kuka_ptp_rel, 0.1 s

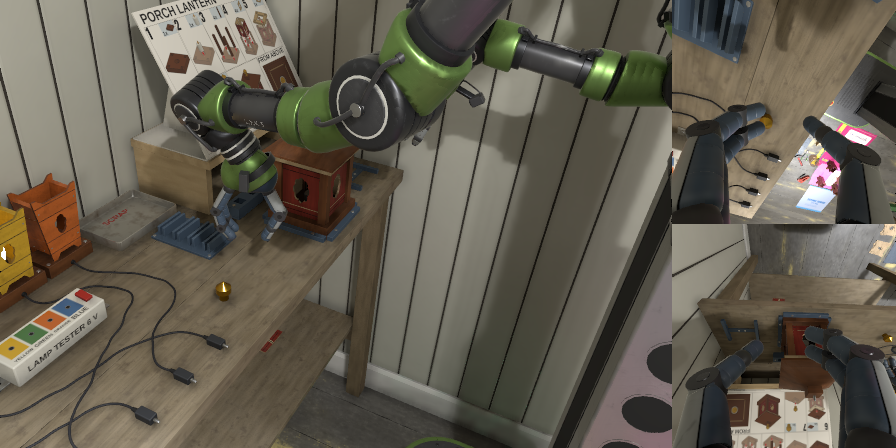R joints -2 -30 127 -39 -76 -87, 358 -273 216, 34 5 -94, -15 99 0, 46, tips 0 -32 146, 12 31 146, -12 31 147. L joints -14 25 54 22 -110 35, 529 67 113, 3 0 -100, -94 -33 -3, 41, tips 0 30 145, 12 -28 146, -12 -28 146. Torso joints 843. Base. Camera 71 751 668, 33 -77 -55, -90 -43 6

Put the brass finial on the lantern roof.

R: PTP_REL {A1 0.01, A2 -0.05, A3 0.03, A4 0.00, A5 0.03, A6 0.01}
R: GRIP(45.5)
L: PTP_REL {A1 0.94, A2 -0.49, A3 0.21, A4 1.77, A5 1.58, A6 3.00}
